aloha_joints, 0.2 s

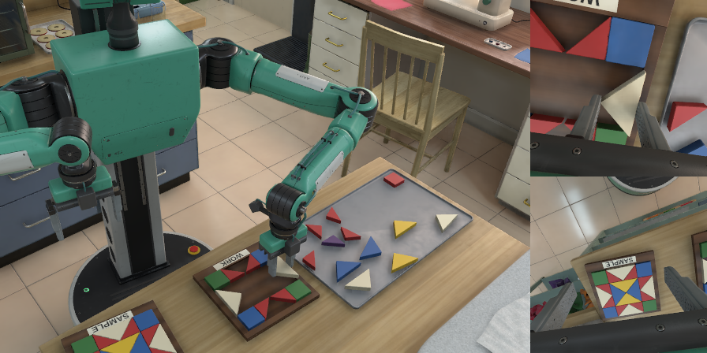R joints 105 56 -86 126 -74 98 -109, 443 -234 1042, 0 0 -100, 0 100 0, 110. L joints 82 40 -95 104 81 -82 72, 564 172 821, 0 0 -100, -12 99 0, 44. Torso joints 572. Base. Camera 1350 -375 1853, -67 41 -62, 50 86 4
[1.429, 0.706, -1.650, 1.819, 1.417, -1.426, 1.251, 0.40, 1.831, 0.985, -1.507, 2.193, -1.290, 1.712, -1.909, 1.00, 0.572, 0.000, 0.000, 0.000]

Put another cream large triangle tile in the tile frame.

[1.414, 0.703, -1.658, 1.813, 1.401, -1.412, 1.251, 0.34, 1.827, 0.986, -1.510, 2.196, -1.295, 1.707, -1.908, 1.00, 0.574, 0.000, 0.000, 0.000]
